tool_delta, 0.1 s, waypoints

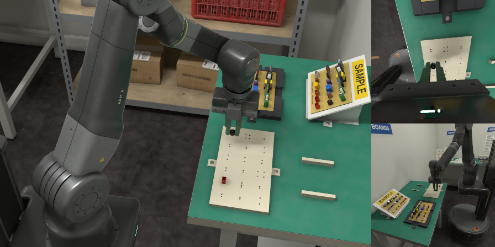R 133 912 926, 0 100 0, 98 0 -18, 13. Base. Camera 960, 1 69 72, 100 -1 0

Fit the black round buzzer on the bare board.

R632538488500500499496 B500500500
